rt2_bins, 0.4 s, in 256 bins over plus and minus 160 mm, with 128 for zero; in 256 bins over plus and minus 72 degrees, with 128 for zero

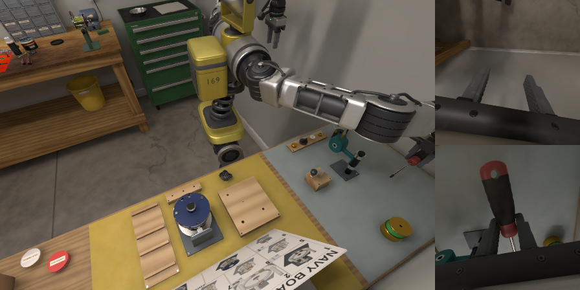R 491 -476 131, 5 2 -100, 23 -97 0, 27. L 304 229 250, 0 0 -100, 0 100 0, 55. Base. Camera -205 -711 692, 14 65 -75, 96 -26 -5

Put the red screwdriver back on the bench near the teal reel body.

0 135 127 69 128 128 120 255 128 128 128 128 128 128 128 128 128 128
